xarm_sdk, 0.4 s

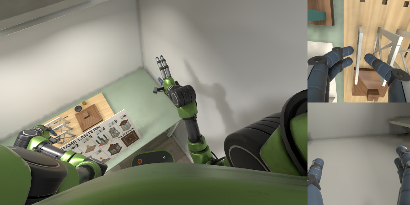R 529 -100 445, 96 25 -8, 7 2 100, 126, tips 0 -75 146, 12 74 147, -12 74 147. L 337 584 147, 0 0 -100, 89 45 0, 20, tips 0 19 145, 12 -18 147, -12 -18 147. Base. Head -8 64. Camera 93 -7 977, 43 -6 -90, -14 -99 0
right.set_servo_cartesian([529.2, -100.1, 445.2, 94.3, 0.0, 104.8])
right.set_gripper_position(850)
right.move_thumb(0.0, -74.9, 145.6)
right.move_index(11.5, 73.7, 146.7)
right.move_middle(-11.5, 73.7, 146.7)
left.set_servo_cartesian([337.2, 584.1, 146.8, -180.0, 0.1, 116.7])
left.set_gripper_position(134)
left.move_thumb(0.0, 19.1, 145.4)
left.move_index(11.5, -17.6, 146.7)
left.move_middle(-11.5, -18.1, 146.7)
base.move(0.0, 0.0, 0.0)
head.move(-7.9, 64.0)

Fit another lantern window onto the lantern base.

right.set_servo_cartesian([529.1, -100.3, 445.2, 94.3, 0.0, 104.8])
right.move_thumb(0.0, -74.8, 145.6)
right.move_index(11.5, 73.6, 146.8)
right.move_middle(-11.5, 73.6, 146.8)
left.set_servo_cartesian([337.4, 584.0, 147.0, -180.0, 0.1, 116.8])
left.set_gripper_position(64)
left.move_thumb(0.0, 14.1, 145.4)
left.move_index(11.5, -12.6, 146.7)
left.move_middle(-11.5, -13.1, 146.7)
base.move(0.0, -0.1, 0.0)
head.move(-7.9, 63.9)
